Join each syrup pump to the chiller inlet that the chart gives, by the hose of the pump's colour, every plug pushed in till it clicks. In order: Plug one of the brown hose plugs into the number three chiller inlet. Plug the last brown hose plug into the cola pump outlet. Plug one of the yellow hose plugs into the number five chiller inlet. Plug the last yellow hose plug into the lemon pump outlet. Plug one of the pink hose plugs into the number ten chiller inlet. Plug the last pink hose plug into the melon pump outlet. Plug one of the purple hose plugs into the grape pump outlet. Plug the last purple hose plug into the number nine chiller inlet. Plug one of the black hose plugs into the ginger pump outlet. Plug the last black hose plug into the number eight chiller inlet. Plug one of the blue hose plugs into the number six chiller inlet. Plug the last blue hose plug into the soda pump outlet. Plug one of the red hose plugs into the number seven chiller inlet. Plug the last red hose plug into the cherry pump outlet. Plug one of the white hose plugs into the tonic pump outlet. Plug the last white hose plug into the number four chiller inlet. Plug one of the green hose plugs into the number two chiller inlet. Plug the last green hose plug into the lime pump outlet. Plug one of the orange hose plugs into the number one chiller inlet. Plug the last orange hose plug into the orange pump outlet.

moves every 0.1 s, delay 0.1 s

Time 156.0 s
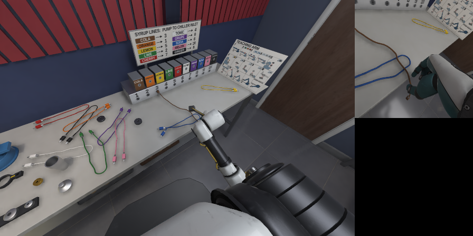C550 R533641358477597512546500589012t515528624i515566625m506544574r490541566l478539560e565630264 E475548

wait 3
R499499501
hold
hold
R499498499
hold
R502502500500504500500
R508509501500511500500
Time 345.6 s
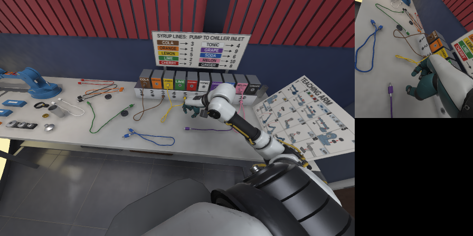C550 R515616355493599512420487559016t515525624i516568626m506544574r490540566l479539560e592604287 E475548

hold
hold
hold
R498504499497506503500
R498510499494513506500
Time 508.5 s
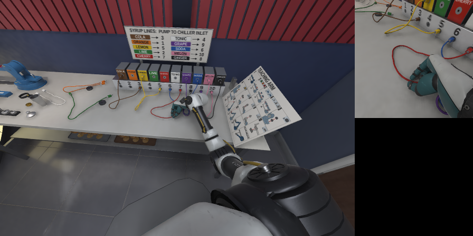C550 R492648380457587474448500585000t516537624i516555626m506544574r490540566l478539560e546623296 E475548

Rt499504500i501495499
Rt499505500i501495498
Rt498506500
Rt499507499
Rt499509499
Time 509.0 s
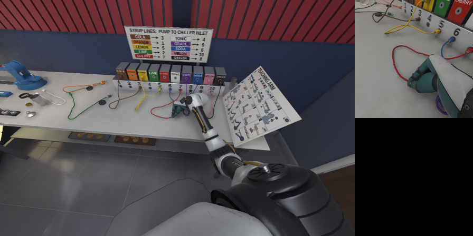C550 R492648380457587474448500585000t516539626i518549625m506544574r490540566l478539560e546623296 E475548

Rt499508497i500493498
Rt500513495i502489496m500500497r500500498l501500498
Rt500518494i502485494r500500497
R497501497500498500500m500500497r500500497l501500497
R491501495500494500500m500500497r500500497
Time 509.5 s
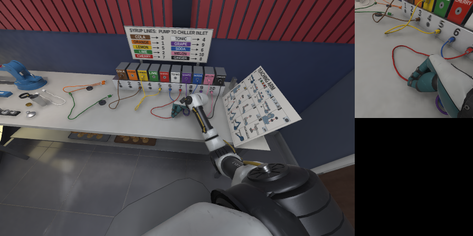C550 R492648380457587474448500585000t516540626i522549625m506544572r490540564l479539558e546623296 E475548

R484501492500490500500t501515495i494491496m500500497r500500497l501500498
R477501488500486500500m500500497r500500497l500500498
R473501486500484500500i497492496m500500497r500500497l500500498
R471502485499482499500t507510497i501490496m500500497r500500497l500500498
R471503486499482499500m500500497r500501497l500501498
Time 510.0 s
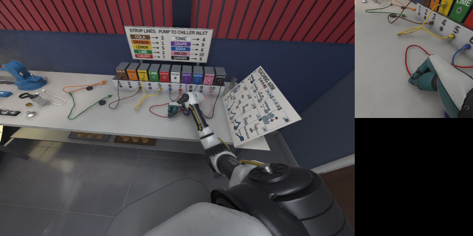C550 R486647377461587469436499577000t508547623i518545624m506544568r490540560l479540555e540622299 E475548

R471503486499482500500m500500497l500501498
R471503486499482500500m500500497r499501499
R470503486499482500500t508497501i499506502m500499501r499501502l500500501
R472503487499483500500t507496501m500499504r500500505l500499504
R479503489499487500500t506497501i500506502m500499506r500500506l500499505
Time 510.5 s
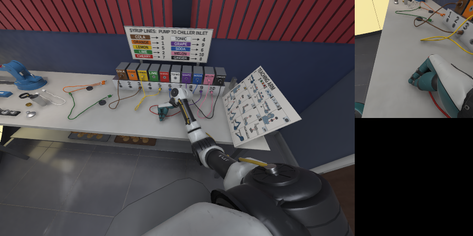C550 R473647371474587458416500554000t507546623i518544623m506545565r490541557l479541552e526617304 E475548

R487503492500492500500t506498501m500500505r500499505l501499504
Rt506508497i502495498m500500501r500500501l501500500
Rt506508497m500500497r500500497l501501498
Rt506508497i502494498
Rt504506497i501495498m500500497r500500497l500500498
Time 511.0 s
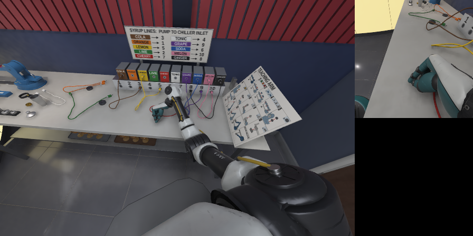C550 R466647368481587455408500540000t509548622i520545624m506544570r490541562l479540556e520614306 E475548

R499498499500500500500t504505498m500500497r500500497l500500498
Rt502493502i497507502m500500499r500501500l500500499
Rt502496501i498506502m500500503r500500502l500500502
Rt503505498i500496498m500500501r500501501l500500501
Rm500501498r500501498l500501499
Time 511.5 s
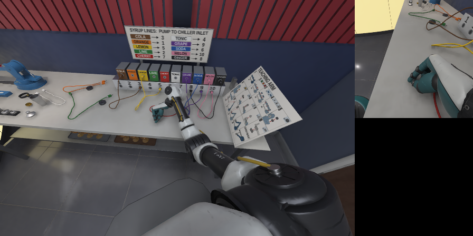C550 R466647367481587455408500540000t510547621i520547624m506544568r490541560l479540554e520614305 E475548

Rt503505498m500500497
R500499499t502501499i500498499m500500499r500500499
R499500498t502492502i499506502m500499503r500499503l501499502
R499500498t501482503i497517504m500500506r500499505l500499503
Rt501480503i497521504m500500506r500499503l500500503
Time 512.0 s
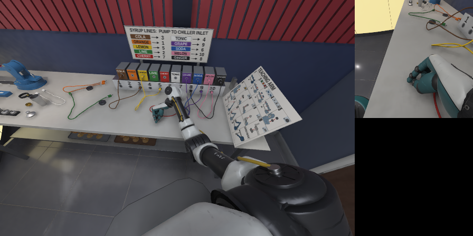C550 R466648367480587455408500540000t511548621i523545623m506544567r490541560l479541554e520614305 E475548

R500500498499500500500t501482503i498517502m500500505r500500502l500500503
R500500498t501488502i499507500r500500502
Rt502492501i499502499
Rt502493501i499500499r500500502l500499501
Rt501496501i498500499
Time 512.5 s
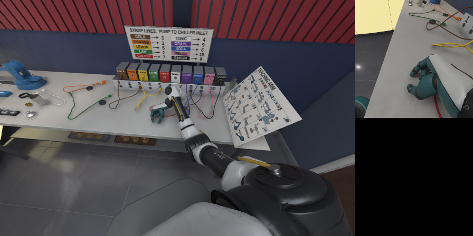C550 R466648367480586454408500540011t515528624i519565626m506543574r490541564l478540558e520614306 E475548

Rt501498501
Rt500499501i498500500l501500501
Rt500500501i498499500
Rt499501501i499499500
R499499499t499503500i499497499
Rt500513497i501489497m500500498r500500498l500500498
R499499498t498503499i499500500m500500501r499500500l499500500
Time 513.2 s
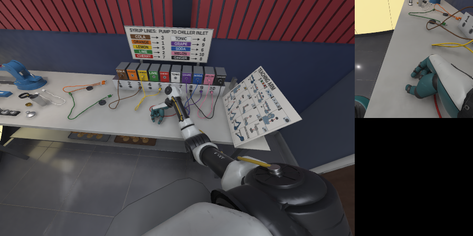C550 R466648367481586454408501540011t517528625i516563625m506543574r490541566l479539560e520614306 E475548

Rm500500501l500500501
Rt498495501r500500501l500500501
R500498499t499496501
R499493499t499496500
R499486498499500500500
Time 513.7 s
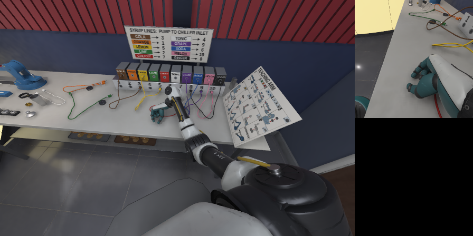C550 R466648367480586454408501540009t515530624i515563625m506544575r490541566l479539560e520614306 E475548

R499476498t500499500
R499469500501498500500t500501500
R497463504510491500500
R495460509519483500500
R492461514525479500500
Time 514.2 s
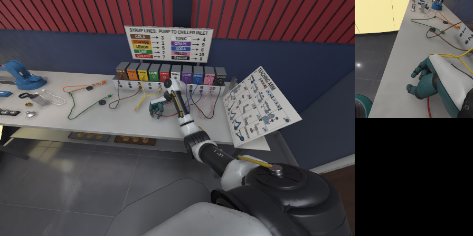C550 R466635368484590459406498533010t515529624i515564625m506544575r490541566l478539560e519612308 E475548

R489466519528480500500
R483483525530482501500
R479502530531483502500
R481526530530483500500
R487539527529484497500
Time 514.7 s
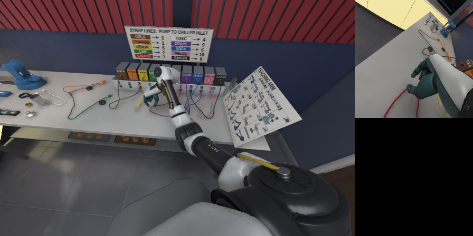C550 R459627382489599503401489497010t515529624i515564625m506544575r490541566l478539560e510604312 E475548

R493539517523486495500
R497527508516490495500
R499514502508494497500
hold
hold
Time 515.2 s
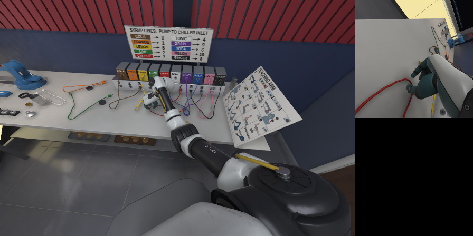C550 R456641390492595529403499476010t515529624i515564625m506544575r490541566l478539560e506603310 E475548

hold
R497505499501501500500t500503499i500497499
R494511499t501514496i502487496m500500497r500500498l500500498
R495514498t501504499i501496499m500500499r500499500l501500500
R498511498t501513496i502488496m500500498r500500498l501500498
R500508498t500495503i499506503m500500501r500500501l500500501
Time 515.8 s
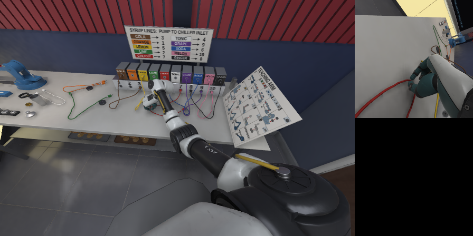C550 R455645390493595530403500477000t516537622i517555623m506544573r490540565l479539559e505604310 E475548

R500505499t500504499i500497499m500500499r500501500l500500499
Rt499493502i498508502m500500502r500500502l500500501
hold
Rt500493502i499507502
Rt500495502i499505502
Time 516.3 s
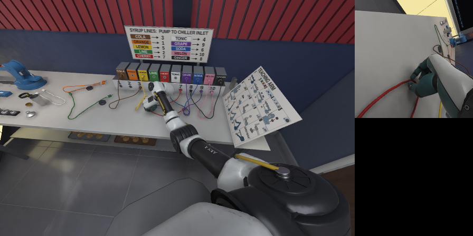C550 R455648391492595530403500477001t515535623i516558624m506544574r490540566l479539559e505604310 E475548

Ri499505501
Rt500505501i500497501
Rt501507500i501495500
Rt501508499i501493499
R500501498t500508499i501492499
hold
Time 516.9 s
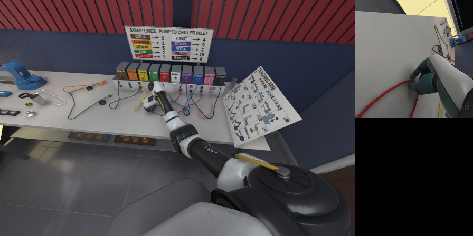C550 R455647391492595530403499477000t515538625i516558626m506544575r490540566l479539559e505604310 E475548

Rt500505500i501495500
R500501498500500499500t500505500i501494499
Rt500506499i501493498
Rt500504498i501494498
Rt501508497i502490497m500500498r500500498l500500499
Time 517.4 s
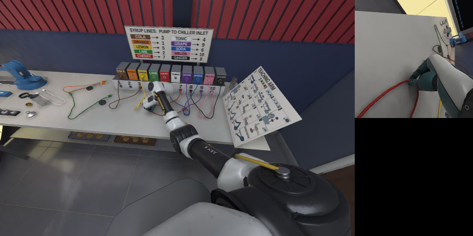C550 R455647391493595530403500477000t515542625i516554626m506544575r490540566l479539559e505604310 E475548

Rt501513495i503486495m500500497r500500497l500500497
Ri502485495m500500497l501500497
R501501498m500500497r500500497
Ri502486495m500500497r500500497l501501498
Rm500500497l500500498
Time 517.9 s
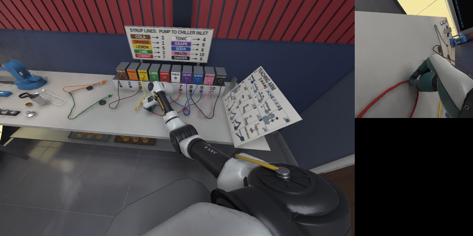C550 R455647391493595530403500477000t514544624i516552626m506544571r490540563l479539556e505604310 E475548

Rm500500497r500500497l500500498
Rm500500497l500500498
R500501498m500500497r500500497l500501498
R498501494500498500500m500500497l500501498
R495501489500495500500m500500497r499501498
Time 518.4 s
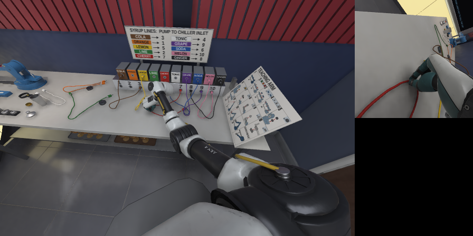C550 R455647391493595530403500477000t514543624i516552626m506544566r491540559l479540553e505604310 E475548

R491501482500491500500m500501498l500501499
R487500477500489500500l500501499
R486500474500487500500t504514495r500501499
R487500474499487499500i502488495
R490500473499487499500r500502499
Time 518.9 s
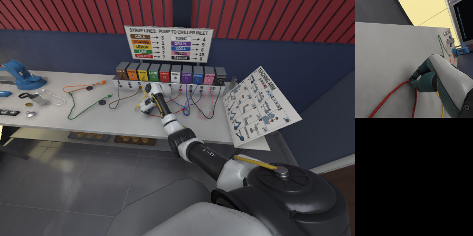C550 R451648384489595530406500466000t512542625i517550625m506545563r490541557l478541551e503606306 E475548

R493500472499486500500
R496500471500486500500
R498501470499486500500t505517495
R499501468499486500500
R501501468498486500500
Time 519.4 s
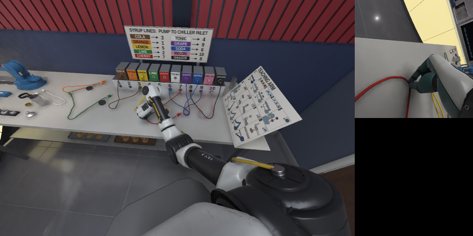C550 R448647372484595528416501446000t510536626i518545623m506545563r490543556l478542551e501610301 E475548

R504501470498487500500
R508499475499488500500
R508499481499490500500
R506499486500493500500t507511497i500497499
R502499492500496500500r500500501
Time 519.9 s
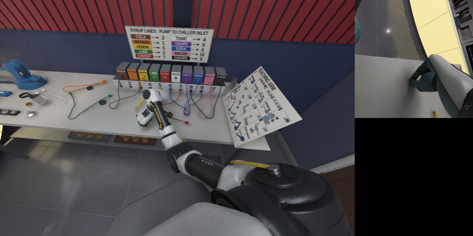C550 R451648358478595522431500428000t508542625i518545623m506545563r490543556l478542551e502615296 E475548

Rt507510497m500500501l500500501
Rt507508498i500499500m500500502r500499502l501499502
Rt506501500i499506502m500499505r500499504l501499504
Ri500506502m500499506r500498505l501498505
Rt506501500i500506502m500500506r500499505
